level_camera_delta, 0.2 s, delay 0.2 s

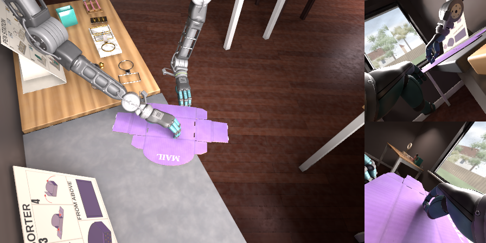R 18 842 543, 38 92 -13, 86 -40 -31, 0, tips 21 65 112, 21 73 125, -2 71 123, -14 70 121. L 62 883 726, 10 78 -62, -15 62 77, 64, tips 15 -7 124, 21 -87 126, 4 -84 125, -13 -88 122. Base. Camera 1607, 6 81 58, 100 -7 0

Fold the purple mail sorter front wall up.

R497510503500499501500t500500500i501498500m500497500r501503501 L500462486506505501503t500500500i500500500m501494501r500499500 B500500500
